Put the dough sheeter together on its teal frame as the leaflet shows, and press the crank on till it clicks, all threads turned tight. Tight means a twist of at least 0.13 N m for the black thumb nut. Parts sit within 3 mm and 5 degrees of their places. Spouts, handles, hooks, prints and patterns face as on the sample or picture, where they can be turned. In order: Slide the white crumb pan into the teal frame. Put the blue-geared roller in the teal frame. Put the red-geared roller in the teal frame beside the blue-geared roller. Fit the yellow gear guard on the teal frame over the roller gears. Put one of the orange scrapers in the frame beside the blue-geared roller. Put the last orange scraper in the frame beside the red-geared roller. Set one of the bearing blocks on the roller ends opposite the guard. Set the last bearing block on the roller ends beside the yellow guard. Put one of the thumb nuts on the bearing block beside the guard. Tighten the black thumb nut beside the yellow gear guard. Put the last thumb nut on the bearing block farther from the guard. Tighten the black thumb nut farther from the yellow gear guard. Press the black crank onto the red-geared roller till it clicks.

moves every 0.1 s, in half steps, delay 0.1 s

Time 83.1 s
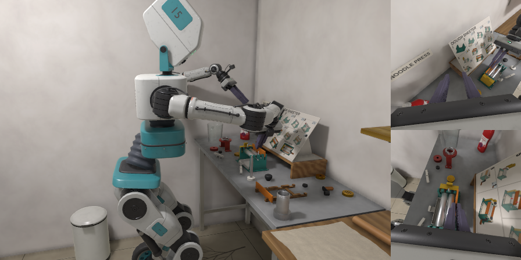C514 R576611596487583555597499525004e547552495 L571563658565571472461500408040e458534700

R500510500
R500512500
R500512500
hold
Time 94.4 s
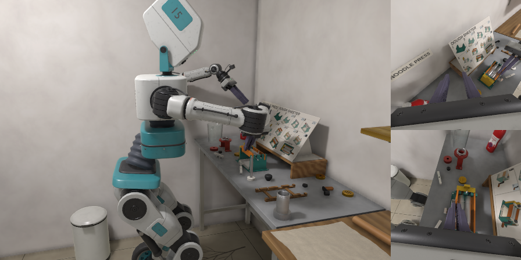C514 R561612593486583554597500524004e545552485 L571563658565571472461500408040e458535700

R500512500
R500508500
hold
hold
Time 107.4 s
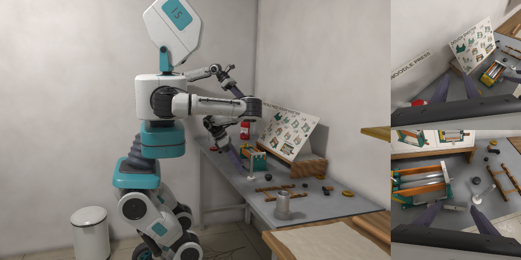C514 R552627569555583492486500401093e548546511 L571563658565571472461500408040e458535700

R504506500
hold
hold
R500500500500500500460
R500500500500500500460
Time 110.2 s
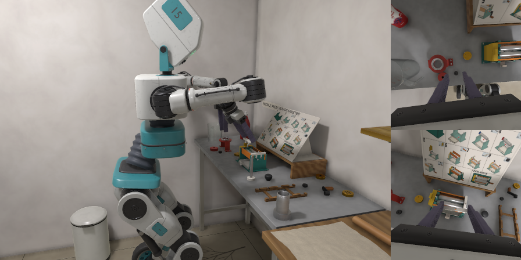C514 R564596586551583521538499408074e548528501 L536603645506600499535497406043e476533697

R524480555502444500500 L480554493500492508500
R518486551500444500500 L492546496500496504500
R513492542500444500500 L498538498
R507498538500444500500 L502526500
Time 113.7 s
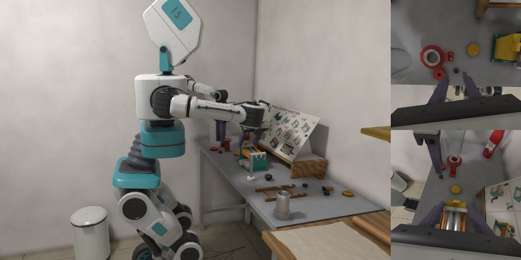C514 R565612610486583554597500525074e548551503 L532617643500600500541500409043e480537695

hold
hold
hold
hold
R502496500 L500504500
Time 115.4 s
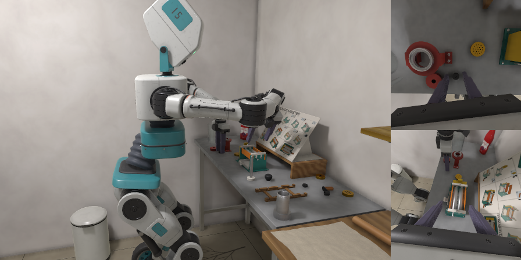C514 R570595575487583554597499525082e543543475 L533632643500600500541500409043e482542695

R508492454 L500500500500500500461
R503496476
R500498490
hold
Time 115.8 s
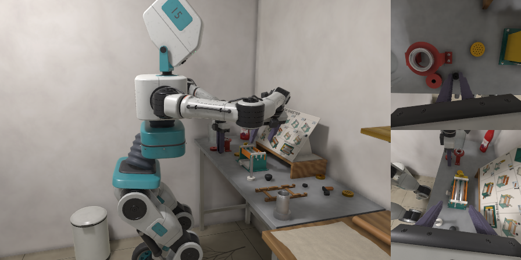C514 R572593566486583554597500525082e540542468 L533632643500600500541500409019e482542695

hold
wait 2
L500492500
L500482500
L502464498500498500500
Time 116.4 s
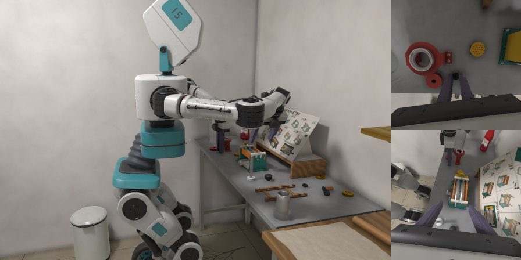C514 R572593566486583554597500525082e540542467 L533631643500600500541500409019e482542695

L504450492500490500500
L515438477500472500500
L525430463500454502500
L532426451500440502500
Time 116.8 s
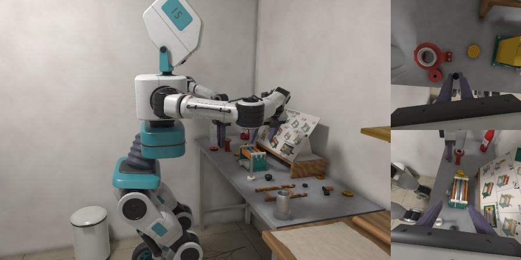C514 R572593566486583554597500525082e540542468 L534621640501600499550499413019e483539694

L538426443500430500500
L544434440500426500500e561464462
L552446440500424500500e566464452
L560464438500420500500
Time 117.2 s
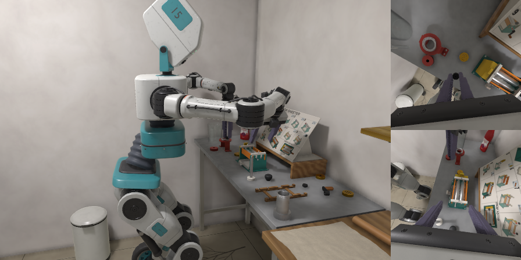C514 R572593566486583554597500525082e540542468 L544604627500600500589500454019e499530684

L568480436500418500500
L574492435498418500500
L574502437498422498500
L558514454500442498500
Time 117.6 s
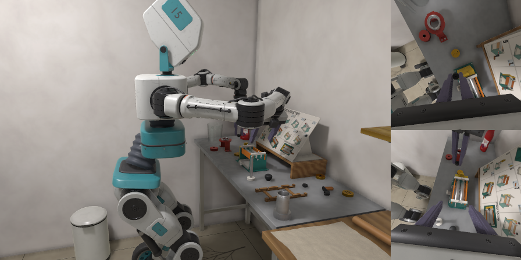C514 R572593566486583554597500525082e540542468 L559600613499600500599501514019e514528670

L537524473500464498500
L516526489500482498500
L504520496
L500510500
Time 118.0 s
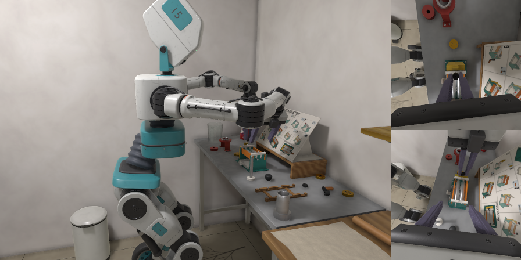C514 R572593566486583554597500525082e540542468 L565604607500600500593500537019e517530665

hold
hold
hold
L500504502
L500508502
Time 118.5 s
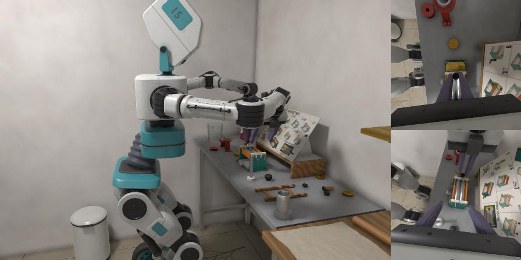C514 R572593566486583554597500525082e540542468 L565605607500600500593500537019e517531665

L500510502
L500510502
L500510500
L500510500
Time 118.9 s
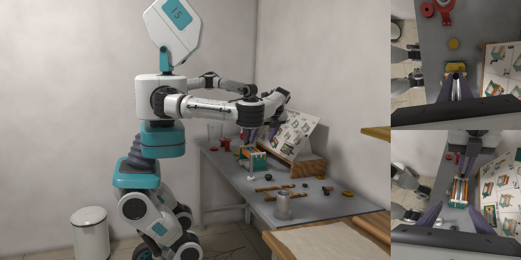C514 R572593566486583554597500525082e540542467 L565607608500600500593500537019e517532665

L500510500
L500508500
hold
L500504500500498500500
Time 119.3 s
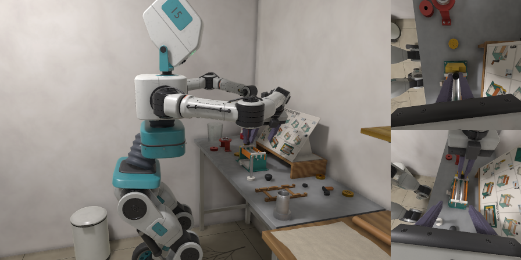C514 R572593566486583554597500525082e540542467 L565608607500600500593500537019e517532665

hold
hold
L500504500500544500500
L500504500500588500500
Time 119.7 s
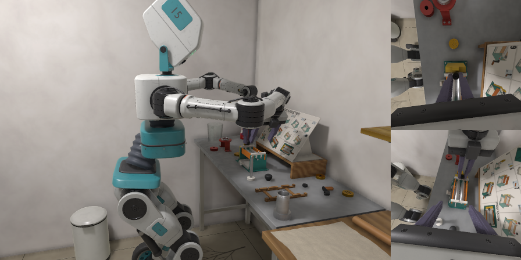C514 R572593566486583554597500525082e540542468 L565608607500600500593500538019e517532665

L500504500500604500500e500502500
L500504500500604500500
L500504500500604500500
L500504500500606500500
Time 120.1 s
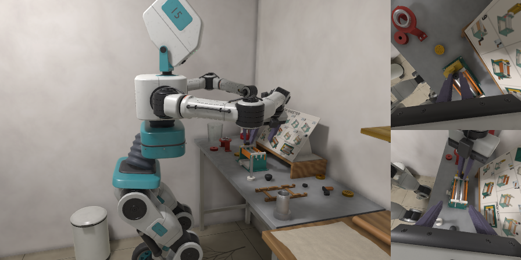C514 R572593566486583554597500525082e540542468 L565608607500600500595500469019e517533665

L500504500500606500500
L500504500500604500500
L500504500500604500500
L500504500500606500500e500502500
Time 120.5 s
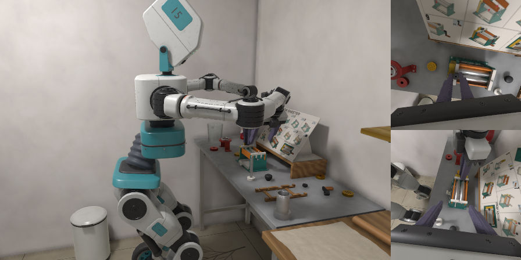C514 R572593566486583554597500525082e540542468 L565608607500600500545500411019e518534665

L500504500500606500500
L500504500500606500500
L500504500500604500500
L500504500500604500500
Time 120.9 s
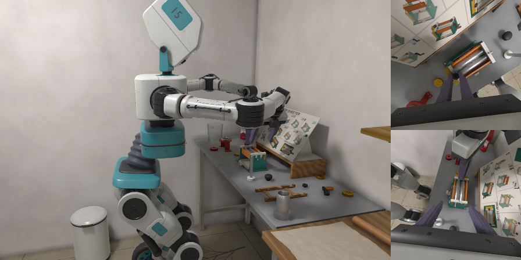C514 R572593566486583554597500525082e540542468 L565609607500600500468500405019e518535665

L500504500500606500500
L500504500500606500500e498496502
L500504500500604500500
R502500500 L500504500500604500500
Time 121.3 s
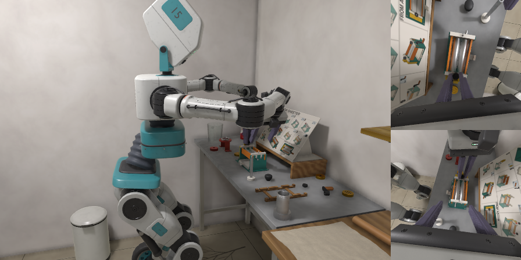C514 R572593566486583554597500525082e540542468 L565609608500600500410500455019e517535665

L500504500500606500500
L500504500500606500500
L500504500500604500500
L500504500500604500500
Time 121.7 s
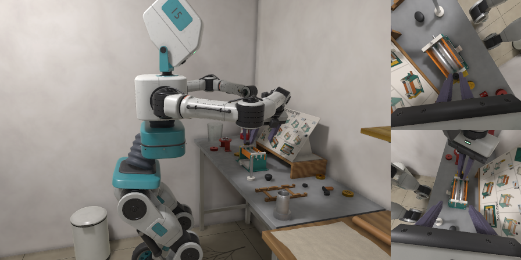C514 R572593566486583554597500525082e540542468 L565609608500600500405500532019e517536665

L500504500500606500500
L500504500500606500500
L500504500500604500500e500498500
L500504500500604500500
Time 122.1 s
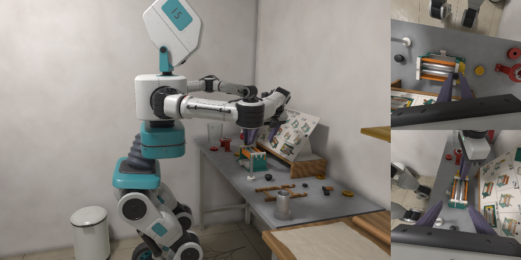C514 R572593566486583554597500525082e540542468 L565609608500600500464500593019e517536665

L500504500500606500500
L500504500500606500510
L500504500500604500507
L500504500500596500500
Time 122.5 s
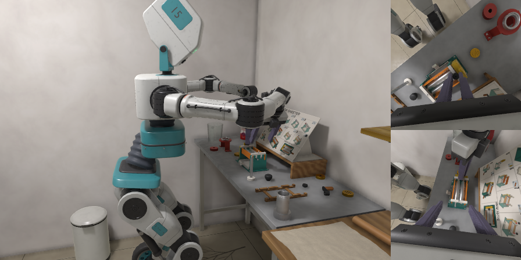C514 R572593566486583554597500525082e540542468 L565609608500600500532500595019e517537665

L500502500500560500500
L500498500500522500500
hold
hold
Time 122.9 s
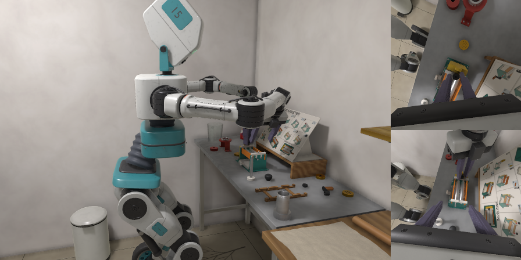C514 R572593566486583554597500525082e540542468 L565609607500600500572500570026e518537665

hold
hold
L500500500500482500508
L500500500500450500500
L500500500500428500500
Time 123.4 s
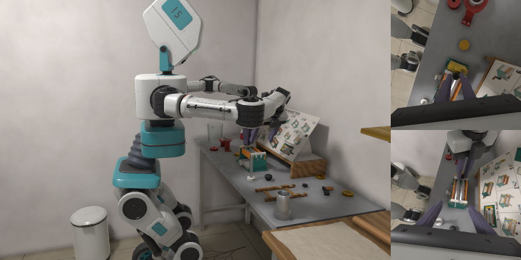C514 R572593566486583554597500525082e540542468 L565609607500600500568500574026e518537665

L500500500500422500500
L500500500500422500500e498492502
L500500500500422500500
L500502500500438500500
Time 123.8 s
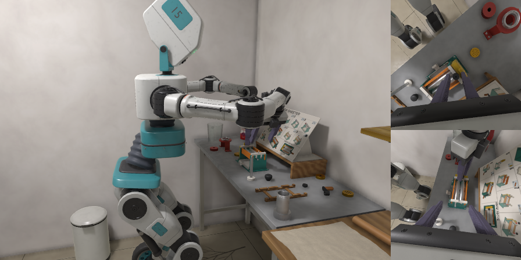C514 R572593566486583554597500525082e540542468 L565609607500600500518500598034e517537665

L500508500500470500500
L500512500
hold
L500500500500500500500
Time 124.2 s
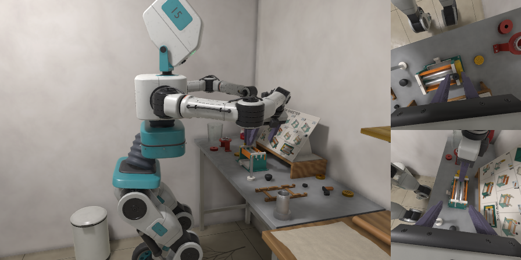C514 R572593566486583554597500525082e540542468 L565609607500600500489500599034e518537665

hold
hold
hold
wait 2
L500496500498502500492
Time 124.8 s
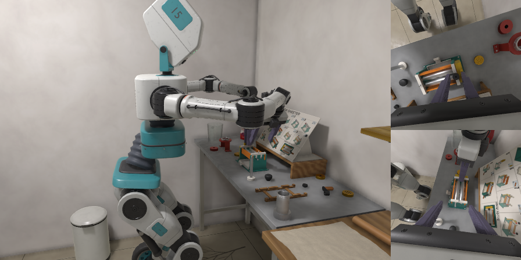C514 R572593566486583554597500525082e540542468 L565609607500600500489500599034e518537665

L498494500498494502500
L500496500500454502500
L500498500500412500500
L500500500500394500500
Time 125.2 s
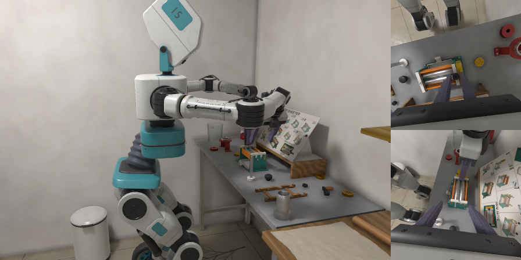C514 R572593566486583554597500525082e540542468 L565609607500600500466500594026e517536666

L500500500500390500500
L500502500500388500500
L500502500500388500500
L500500500500390500500e502492496
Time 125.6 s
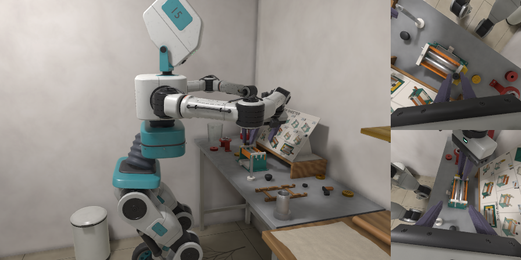C514 R572593566486583554597500525082e540542468 L565609607500600500412500548026e517537666

L500500500500390500500
L500500500500388500500
L500500500500388500500
L500500500500390500500
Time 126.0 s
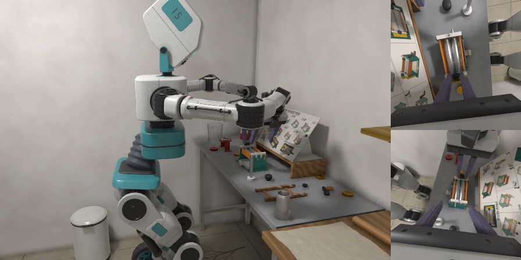C514 R572593566486583554597500525082e540543468 L565609608500600500406500467026e517535665

L500500500500390500500
L500500500498388500500
L500500500500388500500e500494500
L500500500500390500500
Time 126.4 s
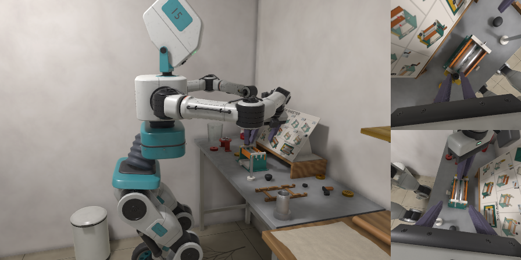C514 R572593566486583554597500525082e540542468 L565609608500600500472500404026e517535665

L500500500500390500500
L500502500500390500500
L500500500500388500500e502492496
L500500500500388500500
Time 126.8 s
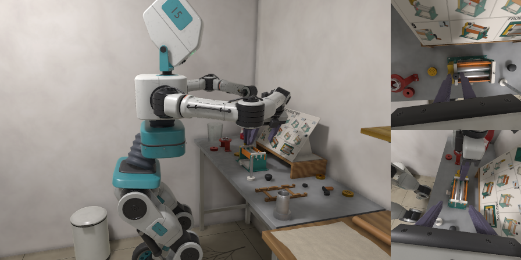C514 R572593566486583554597500525082e540542468 L565609607500600500543500410026e517535665

L500498500500390500500
L500498500500390500500
L500500500500390500474
L500500500500390500500
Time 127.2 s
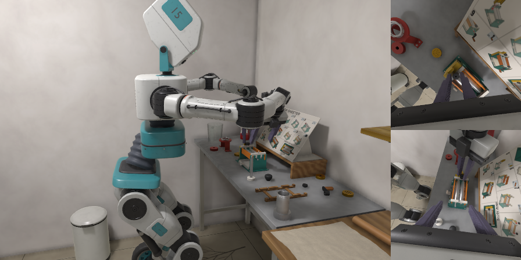C514 R572593566486583554597500525082e540542468 L565609608500600500596500472026e517533665

L500500500500396500500e500488498
L500500500500434500500
hold
R500500500
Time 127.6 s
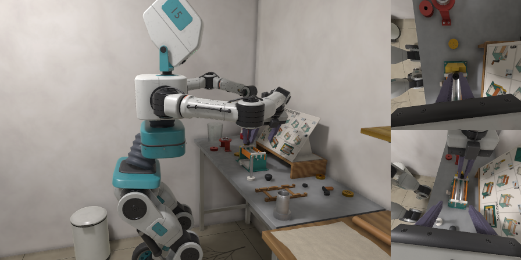C514 R572593566486583554597500525082e540542468 L565609608501600500591499541019e517532665

hold
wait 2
L500500500498544502500
L500500500500586500500
L500500500500602500500
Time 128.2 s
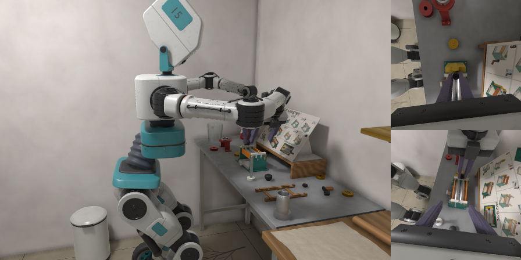C514 R572593566486583554597500525082e540542468 L565609608500600500596500528019e517532665

L500500500500604500500
L500500500500604500500
L500500500500604500500
L500500500500604500500
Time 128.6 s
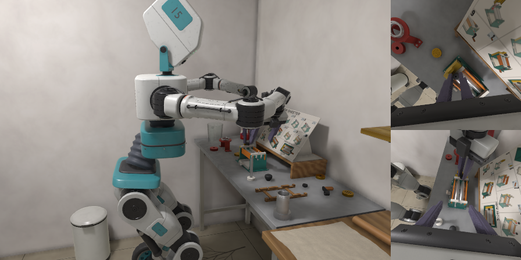C514 R572593566486583554597500525082e540542468 L565609608500600500583500444019e517534665

L500500500500604500500
L500500500500604500500
L500500500500604500500e500500500
L500500500500604500500
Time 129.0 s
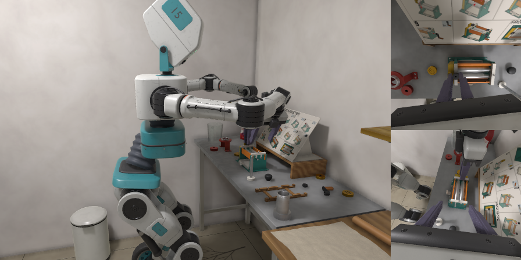C514 R572593566486583554597500525082e540542468 L565609607500600500519500402019e517535665

L500500500500604500500
L500500500500604500500
L500500500500604500500
L500500500500604500500
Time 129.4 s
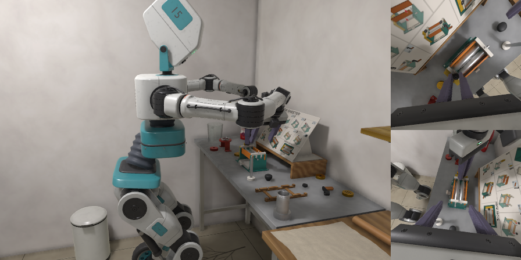C514 R572593566486583554597500525082e540542468 L565609607500600500453500412019e518535665

L500500500500604500500
L500500500500604500500e498494502
L500500500500604500500
L500500500500604500500
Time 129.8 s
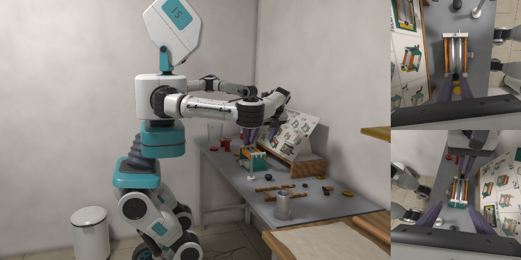C514 R572593566486583554597500525082e540542468 L565609607500600500404500471019e518536665

L500500500500604500500
L500500500500604500500
L500500500500604500500
L500500500500604500500
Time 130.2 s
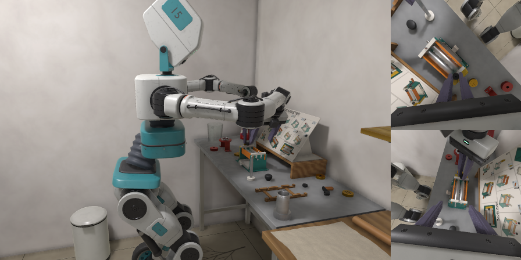C514 R572593566486583554597500525082e540542468 L565609607500600500412500548019e517536665

L500500500500604500500
L500500500500604500500
L500500500500604500500
L500498500500604500500e500498500
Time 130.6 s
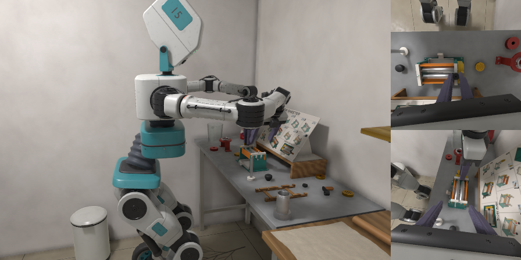C514 R572593566486583554597500525082e540542468 L565609607500600500472500596019e517537665

L500498500500602500510
L500498500500604500507
L500498500500598500500
L500498500500560500500
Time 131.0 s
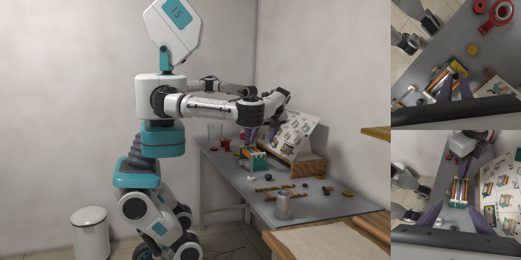C514 R572593566486583554597500525082e540542468 L565609608500600500548500588019e518537665

L500498500500520500500
hold
hold
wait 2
L500502500500454500500
